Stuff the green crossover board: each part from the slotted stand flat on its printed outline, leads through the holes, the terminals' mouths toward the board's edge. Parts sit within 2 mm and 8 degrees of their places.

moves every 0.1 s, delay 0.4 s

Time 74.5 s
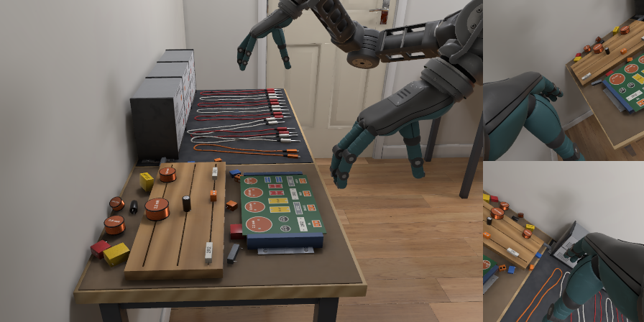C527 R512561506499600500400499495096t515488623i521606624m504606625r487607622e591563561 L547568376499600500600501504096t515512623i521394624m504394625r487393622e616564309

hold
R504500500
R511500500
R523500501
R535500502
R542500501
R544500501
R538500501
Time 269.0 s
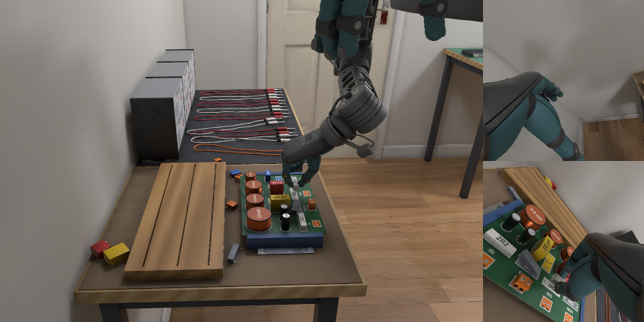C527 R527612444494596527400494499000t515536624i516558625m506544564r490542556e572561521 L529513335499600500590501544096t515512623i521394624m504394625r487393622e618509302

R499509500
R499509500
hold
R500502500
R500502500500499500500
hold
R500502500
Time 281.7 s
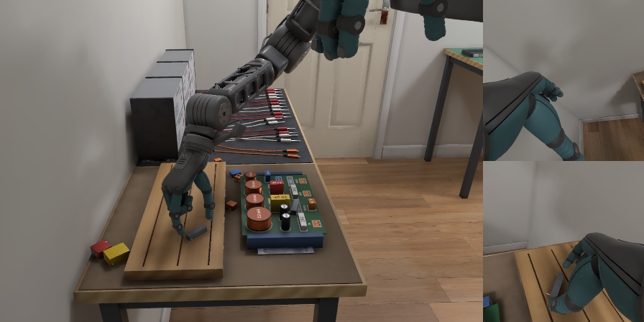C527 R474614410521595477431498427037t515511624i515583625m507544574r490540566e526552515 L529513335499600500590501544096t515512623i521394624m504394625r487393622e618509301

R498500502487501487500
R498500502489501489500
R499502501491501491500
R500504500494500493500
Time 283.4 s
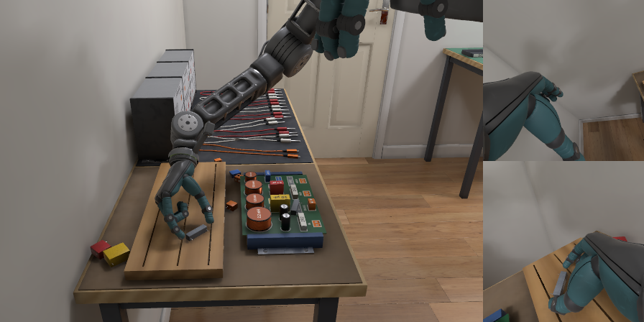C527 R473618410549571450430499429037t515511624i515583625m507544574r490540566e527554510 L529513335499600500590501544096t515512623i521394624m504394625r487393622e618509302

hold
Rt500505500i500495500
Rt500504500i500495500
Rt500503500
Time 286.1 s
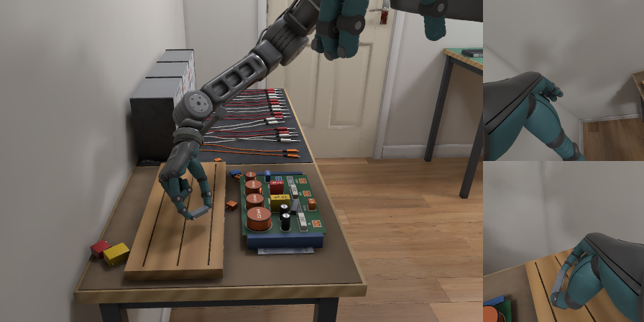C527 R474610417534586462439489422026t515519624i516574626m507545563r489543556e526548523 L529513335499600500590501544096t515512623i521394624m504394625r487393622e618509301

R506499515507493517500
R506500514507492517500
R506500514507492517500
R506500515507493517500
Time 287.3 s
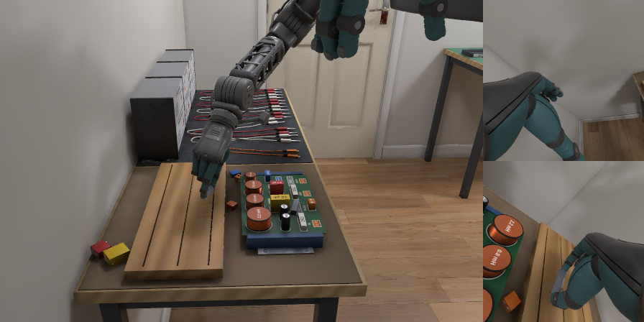C527 R479610436471595491478484404026t515519624i516574626m507545563r489543556e535541541 L529513335499600500590501544096t515512623i521394624m504394625r487393622e618509301

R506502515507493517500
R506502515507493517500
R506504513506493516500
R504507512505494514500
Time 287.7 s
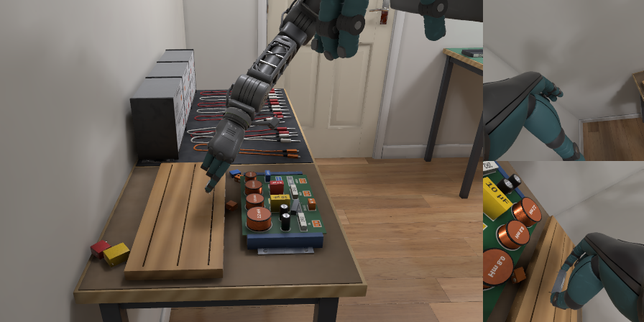C527 R480610442450586495491489401026t515519624i516574626m507545563r489543556e541540546 L529513335499600500590501544096t515512623i521394624m504394625r487393622e618509301

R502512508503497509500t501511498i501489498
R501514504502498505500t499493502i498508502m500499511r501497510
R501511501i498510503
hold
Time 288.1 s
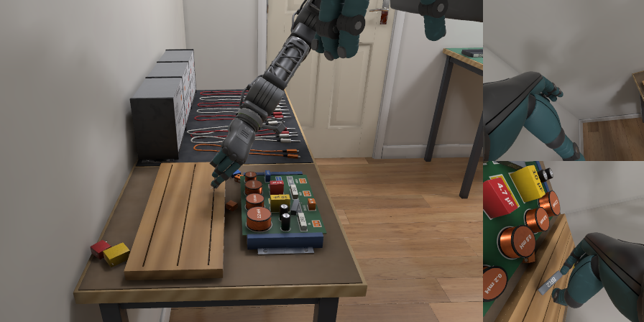C527 R481611448432573497502497400006t516532622i517561623m507545563r489543556e550541548 L529513335499600500590501544096t515512623i521394624m504394625r487393622e618509301

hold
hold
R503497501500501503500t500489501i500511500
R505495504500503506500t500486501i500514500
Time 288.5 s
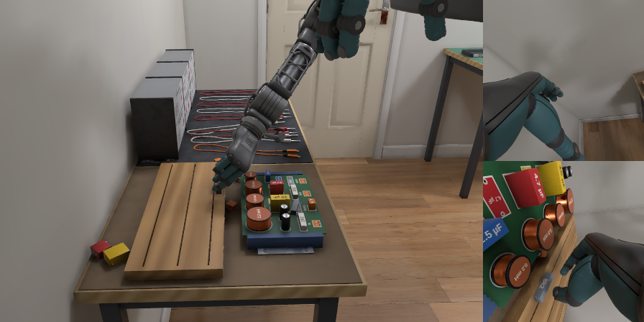C527 R482615449429570497504499400015t515526624i515569625m507543573r490540565e554543547 L529513335499600500590501544096t515512623i521394624m504394625r487393622e618509302

R509497507500505508500t500488500
R508500509500505509500
R507504508500505508500
R505506506500503506500
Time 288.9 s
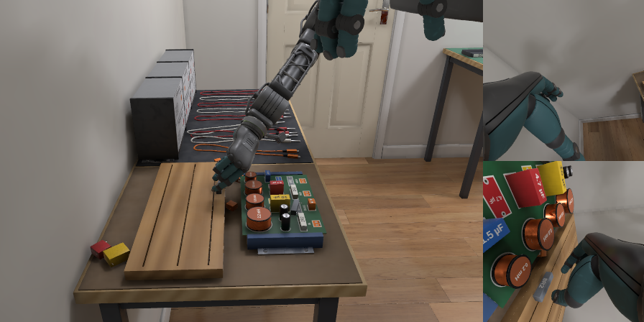C527 R482614450426568498502499400029t515517625i515578626m507544574r490540566e558544546 L529513335499600500590501544096t515512623i521394624m504394625r488393622e618509301

R503504503500502503500
R500501501
hold
hold
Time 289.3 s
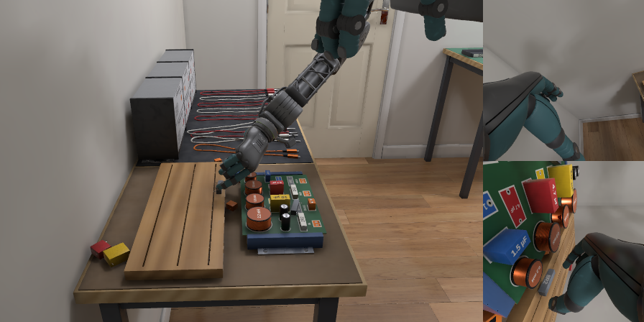C527 R485615454420560503496499400037t515511624i515583626m507544574r490540566e575549541 L529513335499600500590501544096t515512623i521394624m504394625r487393622e618509302

hold
R500505500
R499509501501500500500
R499511501
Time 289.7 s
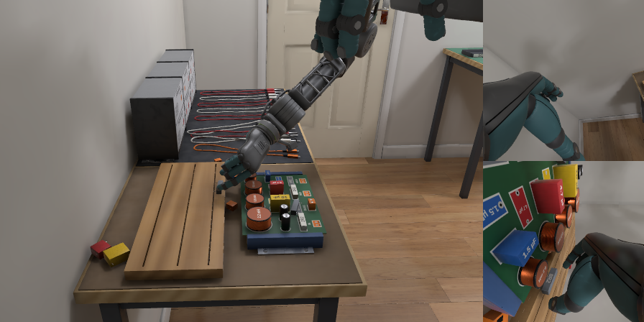C527 R485615454419559503495499400037t515511624i515583626m507544574r490540566e577549540 L529513335499600500590501544096t515512623i521394624m504394625r487393622e618509302

R499508500
R500505500
R500502500
hold
Rt500507500i500496500
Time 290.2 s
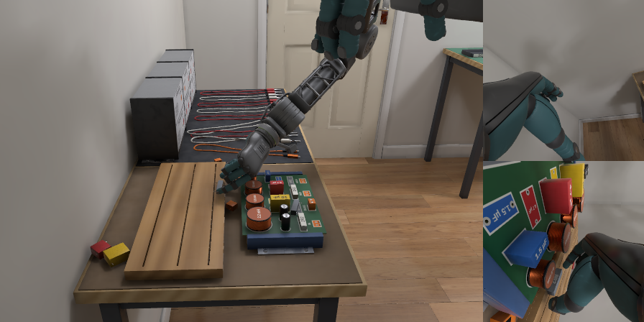C527 R485619454419559504495500400037t515511624i515583626m507544574r490540566e577551538 L529513335499600499590501544096t515512623i521394624m504394625r487393622e618509302

hold
Ri500496500
Rt500504500i500495500
Rt500499500i500498500
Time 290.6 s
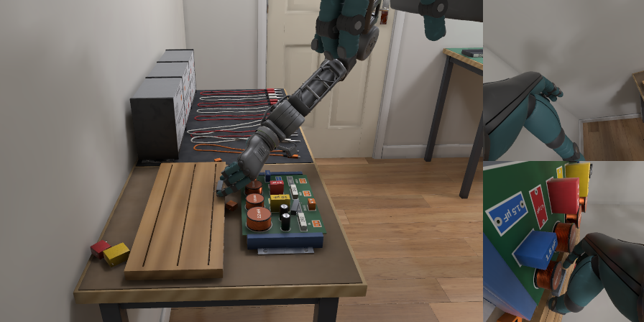C527 R485619454419559504495500400036t515512624i515582626m507544574r490540566e577551538 L529513335499600500590501544096t515512623i521394624m504394625r487393622e618509302

Rt500504499i500494499
Rt501510498i501490498m500500497r500500498
Rt501515498i501486498r500500497
R500499500m500500497
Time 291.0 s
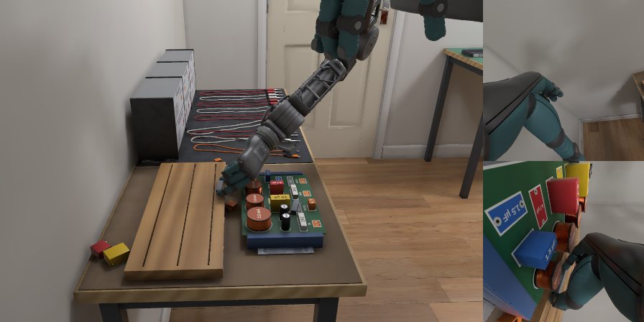C527 R485619454419559504495500400028t515518624i515577626m507544574r490540566e577551538 L529513335499600500590501544096t515512623i521394624m504394625r487393622e618509302

R500495500t501514498i502486498m500500497r500500497
R500490500m500500497r500500497
R500489500m500500497
R500491501m500500497r500500497
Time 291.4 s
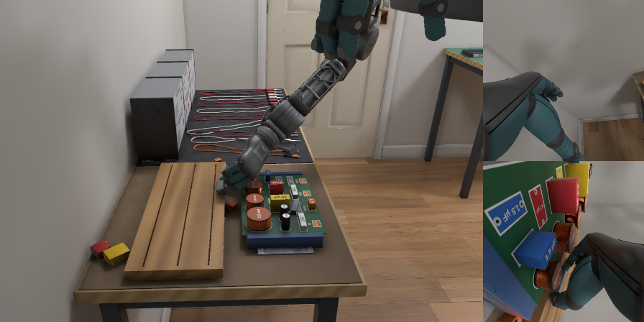C527 R485619454419559504495500400025t515519624i515575625m507544571r490540563e577551538 L529513335499600500590501544096t515512623i521394624m504394625r487393622e618509302

R500495500
R500498500m500500497r500501497
hold
hold
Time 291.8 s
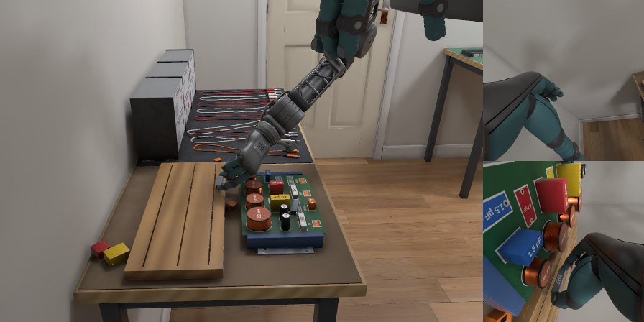C527 R485615454419559504495500400025t515519624i516575626m507544567r490540560e576549540 L529513335499600500590501544096t515512623i521394624m504394625r487393622e618509302

Rm500501498r500501499
R499498500500500499500
R498495500500500495500
R497493500500500490500r499502499
R495495500500500486500
R495497500500499483500
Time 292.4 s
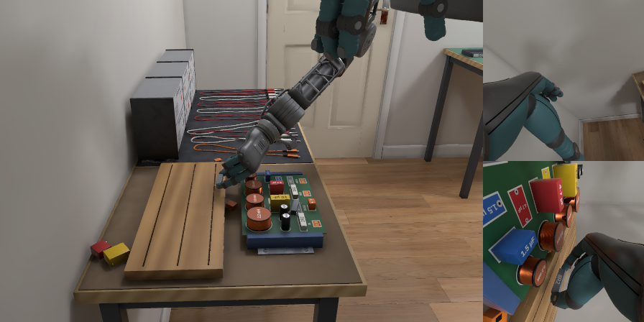C527 R485615454419559504495500400026t515519624i516575626m507544563r490541557e575549541 L529513335499600500590501544096t515512623i521394624m504394625r487393622e618509302

R495499499500499481500
R495498500500499480500
R494498500499500480500
R494499500499500480500
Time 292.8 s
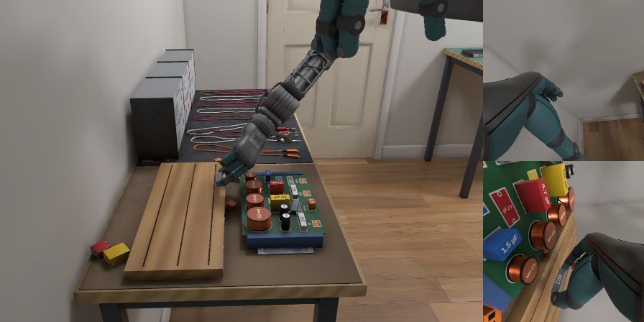C527 R484613454429570504495500400026t515519624i516575626m507545563r489543555e559543548 L529513335499600500590501544096t515512623i521394624m504394625r487393622e618509301

R494500500500500480500
R494499500500499480500
R494498499499500480500
R494499499499500480500
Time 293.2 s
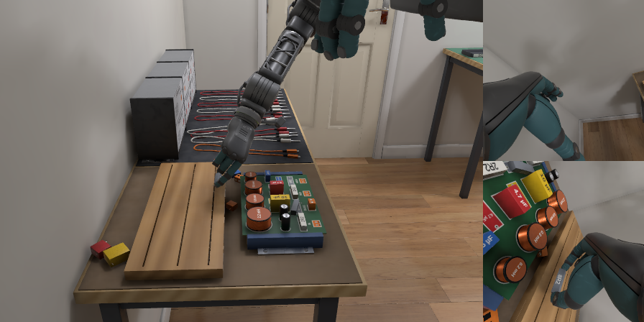C527 R483613453450586502497501400026t515519624i516575626m507545563r489544555e538532551 L529513335499600499590501544096t515512623i521394624m504394625r487393622e618509301

R495500498499500479500
R495500498499500479500
R495499498499500480500
R495499497499499480500
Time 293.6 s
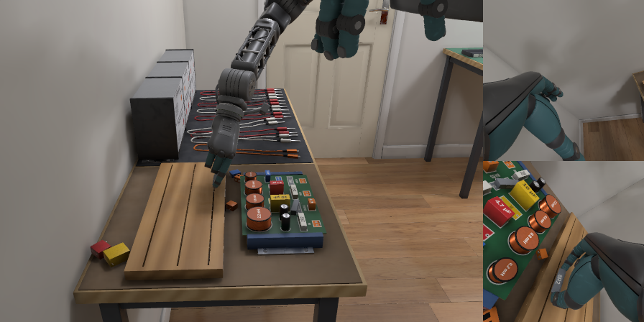C527 R481613453475597502498501400026t515519624i516575626m507545563r489544555e525525548 L529513335499600499590501544096t515512623i521394624m504394625r487393622e618509302

R494500497499499480500
R494500497500500480500
R495501498500500480500
R495501498500499480500
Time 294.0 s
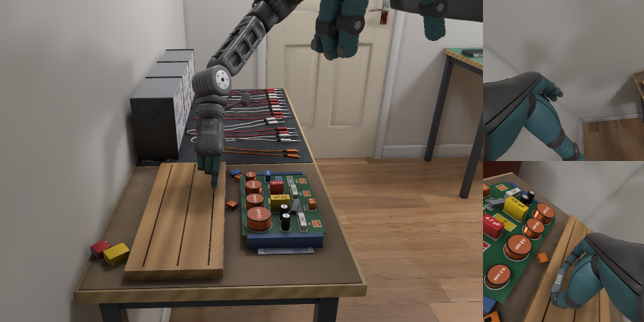C527 R480613452502600501499501400026t515519624i516575626m507545563r489544555e520527543 L529513335499600499590501544096t515512623i521394624m504394625r487393622e618509302

R494501498499499481500
R494501498500500482500
R495502499500500483500
R497504499500500487500
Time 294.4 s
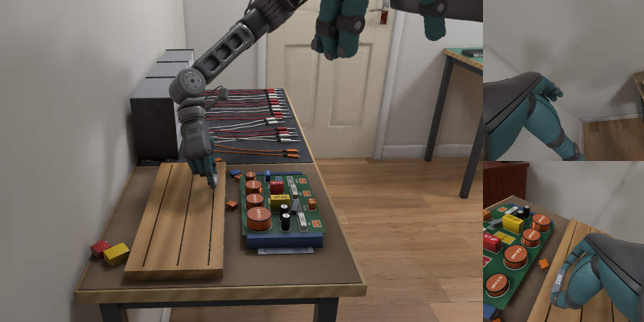C527 R479613451530595501501501400026t515519624i516575626m507545563r489544555e516533534 L529513335499600499590501544096t515512623i521394624m504394625r487393622e618509302

R497506499500500491500
R499507500
R500506500500500498500
hold
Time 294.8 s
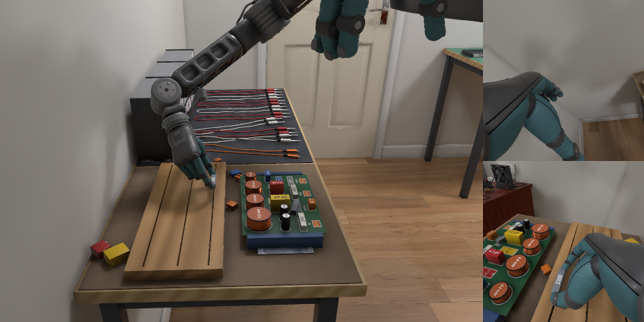C527 R478614450553585501502500400026t515519624i516575626m507545563r489544555e512537524 L529513335499600499590501544096t515512623i521394624m504394625r487393622e618509302

hold
R499500500t502514497i500486497
hold
hold
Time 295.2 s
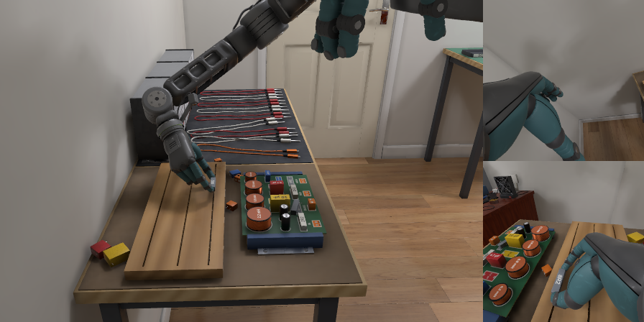C527 R478616450558582501502500400026t515519624i516575626m507545563r489544555e512539520 L529513335499600499590501544096t515512623i521394624m504394625r487393622e618509302

R501501498500499500500
R501502496
hold
R500502498
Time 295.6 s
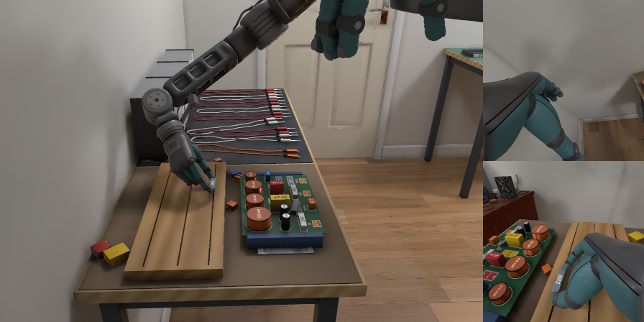C527 R478616450558582501502500400026t516519624i514575625m507545563r489544555e512539520 L529513335499600500590501544096t515512623i521394624m504394625r487393622e618509302

R500502500
R500502500
R500502500t500514498
R500502500
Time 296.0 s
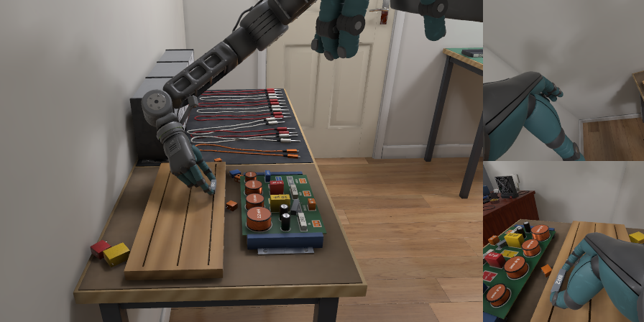C527 R478617449558582501503500400026t516519624i514575625m507545563r489544555e511539519 L529513335499600499590501544096t515512623i521394624m504394625r487393622e618509301

R500502500
R501503500
hold
R501502500500500500500t499515497i502487498
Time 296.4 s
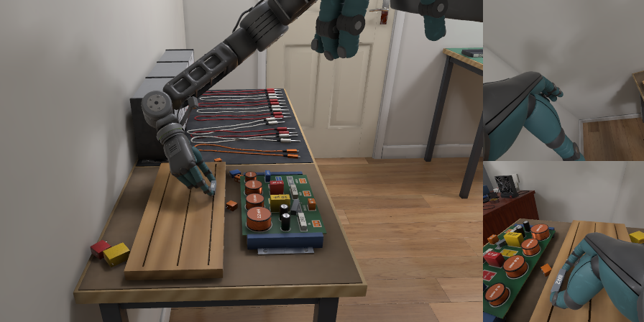C527 R478617449558582501503500400026t516519624i514575625m507545563r489544555e511539518 L529513335499600500590501544096t515512623i521394624m504394625r487393622e618509301

hold
hold
R501500500
R501498500
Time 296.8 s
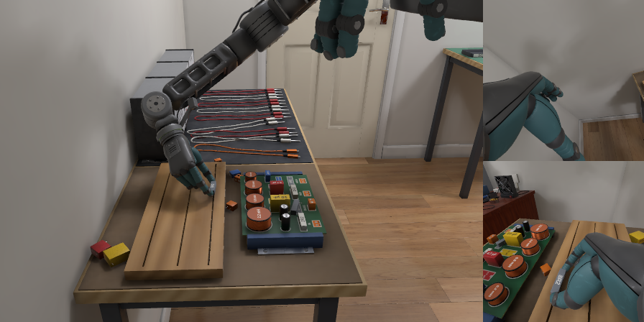C527 R478618449558582501503499400026t516518625i515574625m507545563r489544555e511539518 L529513335499600500590501544096t515512623i521394624m504394625r487393622e618509302

R501497500
R500496500
R500497500
hold
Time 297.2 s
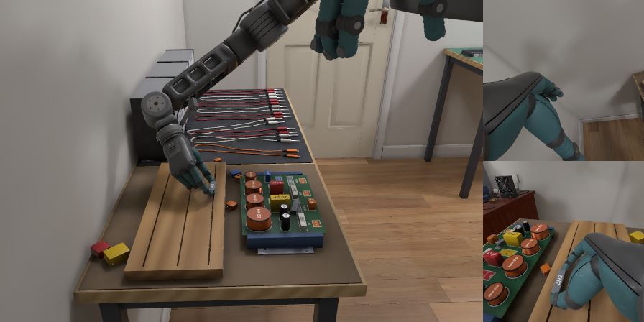C527 R478617449558582501503499400026t514519624i515574625m507545563r489544555e511539518 L529513335499600500590501544096t515512623i521394624m504394625r487393622e618509302

hold
hold
R501500500
R501501499501500500500
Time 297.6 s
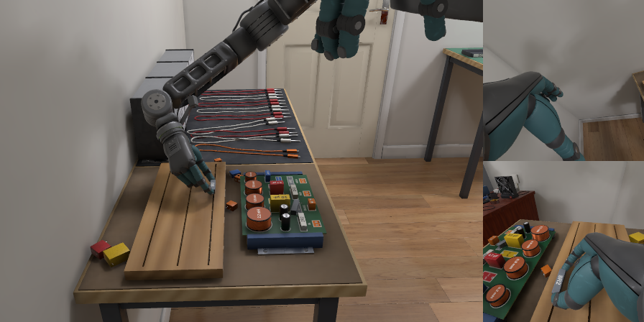C527 R478616449558582501503500400026t514519624i515575625m507545563r489544555e512539519 L529513335499600500590501544096t515512623i521394624m504394625r487393622e618509301

hold
R500502500
R500502500
R501502500t502515497
R501502500
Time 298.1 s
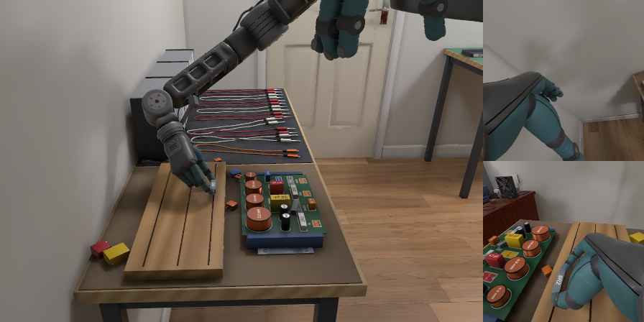C527 R479617449558582502503500400026t514519624i515575625m507545563r489544555e512539519 L529513335499600500590501544096t515512623i521394624m504394625r487393622e618509302

R500502500
R500502500
R500502499
hold
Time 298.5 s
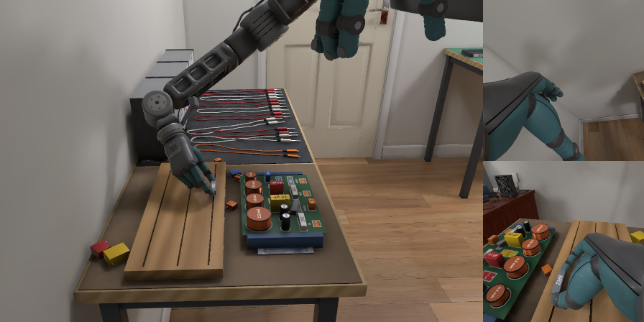C527 R479617449558582502503500400026t514519624i515575625m507545563r489544555e512539519 L529513335499600500590501544096t515512623i521394624m504394625r487393622e618509302

hold
hold
R500501501
R500503501
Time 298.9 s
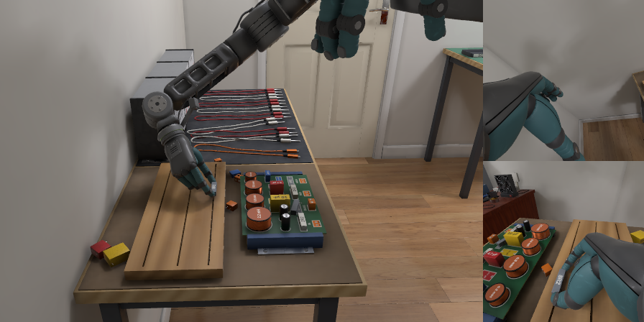C527 R479618449558582502503500400026t514519624i515575625m507545563r489544555e512540518 L529513335499600500590501544096t515512623i521394624m504394625r487393622e618509302

R500503500
R500503499t501511498i501489498
Rt500504500i500496500
Rt500499500i500501500
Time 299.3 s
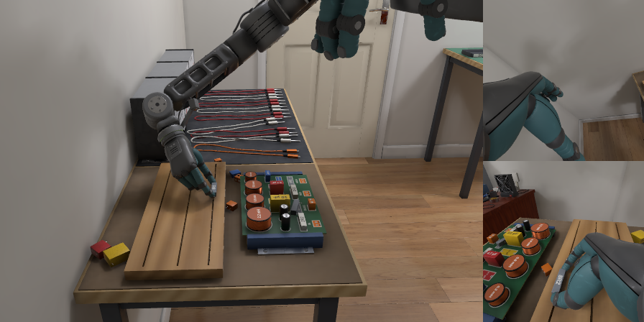C527 R479618449558582502503500400026t514519624i515575625m507545563r489544555e512540518 L529513335499600500590501544096t515512623i521394624m504394625r487393622e618509301

Rt500497500i500504500
Rt500496500i500506500
Rt500494500i500507500m500499505r500498504
Ri499507500m500499506r500499505
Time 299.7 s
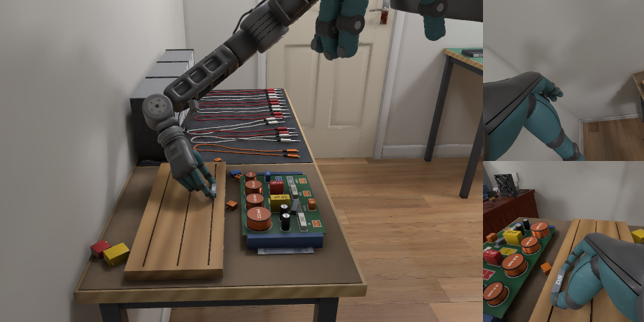C527 R479619449558582502503500400027t515518624i515575625m507545563r489544555e512540517 L529513335499600500590501544096t515512623i521394624m504394625r487393622e618509302

Rt500495500i499506500m500500506r501499505
Ri499505500m500500506r501499506
Rt500499500i499505500m500500505
Rt500501500m500500504r500499504
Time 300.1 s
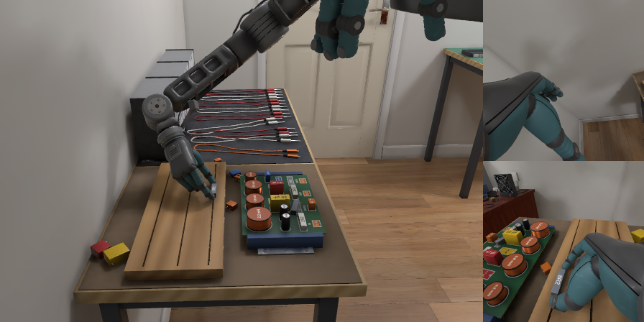C527 R478619449558582502503500400034t515513624i516580625m507544567r489542559e512540517 L529513335499600500590501544096t515512623i521394624m504394625r487393622e618509302

Rt500502500r500499502
Rt500503500i499498500
Rt500508500i500492500m500500499r500500499
R501497500500498500500t500512499i500487499m500500497r500500497
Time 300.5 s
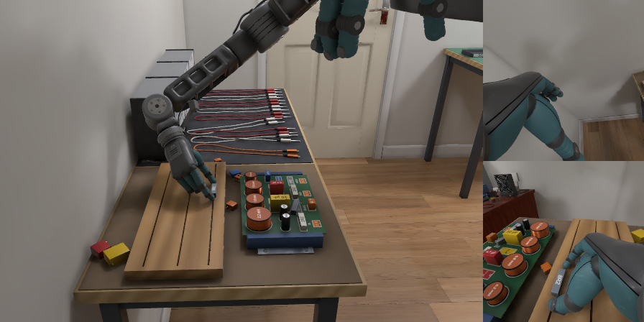C527 R478619449558582502503500400038t515511624i515583625m507544573r490541565e512540517 L529513335499600500590501544096t515512623i521394624m504394625r487393622e618509301

R501490501500496501500t501511499i501487499
R500486500499491502500t500495500i500505500m499500502r500500502e493492501
R500490499498487502500t500493500i500507500
R500496498497486502500t499492500i499508500
Rt500497500i500503500m500500501
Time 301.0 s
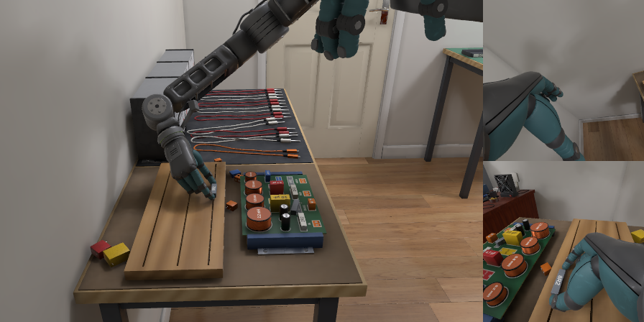C527 R479618449558582502504500400027t515518624i515576625m507544572r490540564e511540518 L529513335499600499590501544096t515512623i521394624m504394625r487393622e618509302

Ri500499500
Rt500504500i500497500
R500498500499498500500t500513500i500488500
R500495499499494501500i500488500
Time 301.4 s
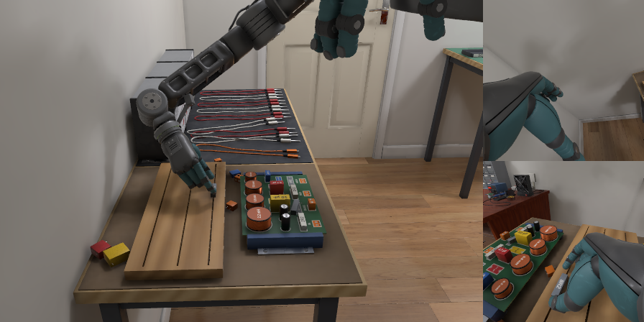C527 R479615449554584509520497402037t515511624i515583625m506544574r490540566e509538515 L529513335499600499590501544096t515512623i521394624m504394625r487393622e618509302

R501495499498489502500t500511500i500488500
R501497498498486503500t500499500i500498500
R502499499497483503500t500504499i500494499m500500498r500500498
R501499499497482503500t500503500i500497500m500499500r500499500
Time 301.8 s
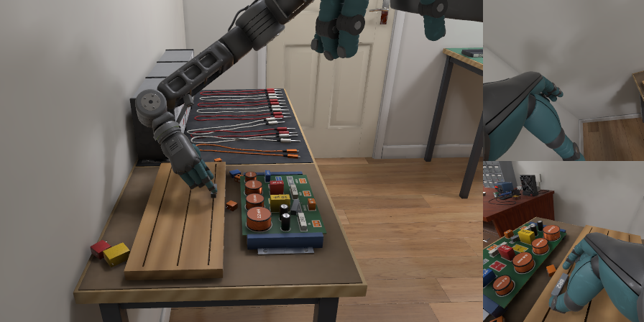C527 R479615449554584510523497403026t515519624i515575625m506544575r490540566e508538514 L529513335499600500590501544096t515512623i521394624m504394625r487393622e618509301

R501499500497481503500r500499500
R501499499497481503500t500499500i500501500m500500501r500500501
R502500499496481503500t500506499i500493499m500501499r500501499
R502500499496481503500t500501500i500499500m500501500r500501500
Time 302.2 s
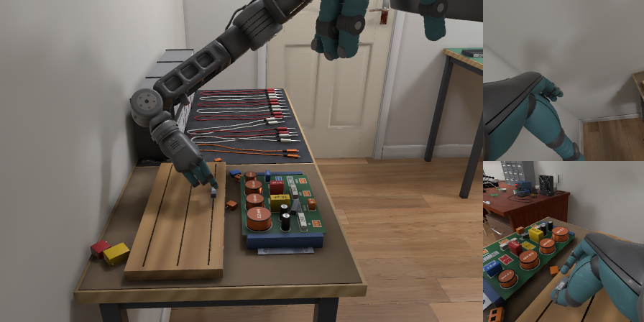C527 R479614449547586517542495409016t515524624i515567625m506544573r490540565e506537510 L529513335499600499590501544096t515512623i521394624m504394625r487393622e618509302

R502500500497481503500t500506499i500494499m500500499r500500499
R501499500497481504500t500499501i500503501m500500501r500500501
R501499500497481504500
R502499500496481503500
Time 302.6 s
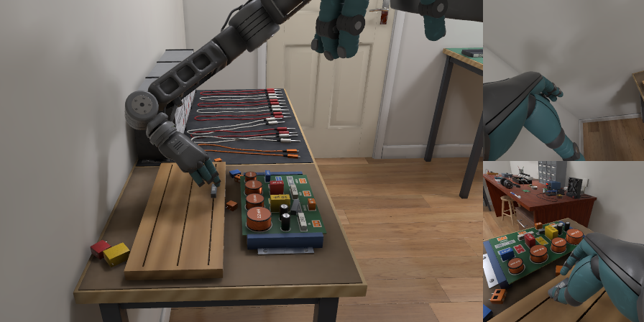C527 R479614449538589524564493424010t515528624i515564625m506544573r490540565e504537504 L529513335499600499590501544096t515512623i521394624m504394625r487393622e618509302

R502499499496481503500t500499500
R502500499497482503500
R502500500497482503500e496495497
R502500500497481503500
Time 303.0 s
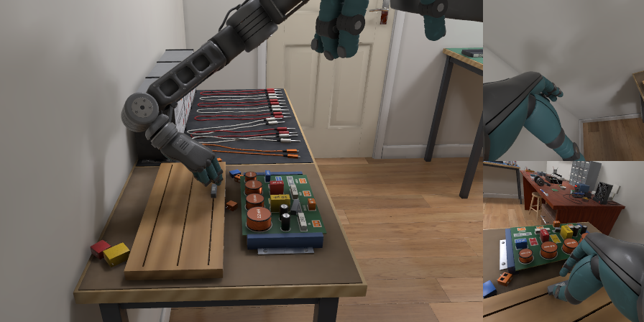C527 R479614449526592528583494444011t515529625i516565626m506544574r490540566e503536501 L529513335499600500590501544096t515512623i521394624m504394625r487393622e618509302

R502499500496481503500
R502500500497481503500
R502500501497483503500
R502500501497484503500
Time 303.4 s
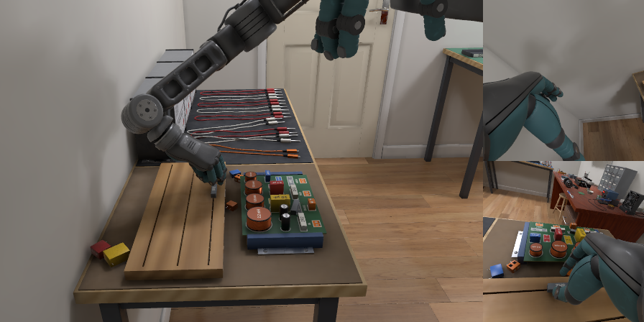C527 R480614449515595529594495467012t515528624i516566626m506544574r490540566e502534500 L529513335499600500590501544096t515512623i521394624m504394625r487393622e618509302

R501502501498488502500
R501504500499491502500
R500504499499495501500
hold
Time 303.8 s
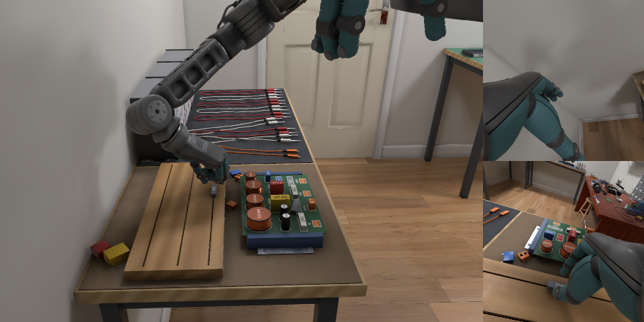C527 R480614449503596526600499492012t515528624i516566626m506544574r490540566e501534500 L529513335499600500590501544096t515512623i521394624m504394625r487393622e618509302

R500501501
hold
hold
R500504499500501499500
